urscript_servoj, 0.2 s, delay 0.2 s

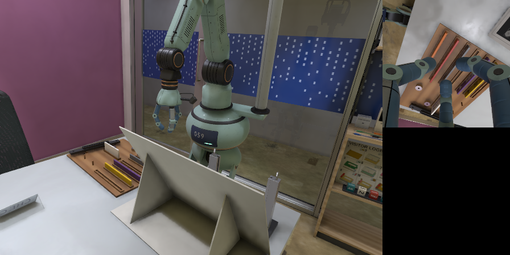R joints 5 10 134 2 29 3, 321 -25 186, 0 1 -100, 99 -16 0, 31, tips 0 -24 147, 20 12 146, -21 12 147. Torso joints 282. Base. Camera 994 461 491, -82 -47 -34, -52 85 7
servoj([0.0808, 0.1758, 2.3390, 0.0399, 0.4986, 0.0477])
rq_move(199)
set_thumb([0.000, -0.024, 0.147])
set_index([0.020, 0.012, 0.146])
set_middle([-0.021, 0.012, 0.147])
set_torso([0.282])
set_base([0.000, 0.000, 0.0000])

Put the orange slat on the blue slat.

servoj([0.1806, 0.4110, 2.3663, 0.0889, 0.2419, -0.0944])
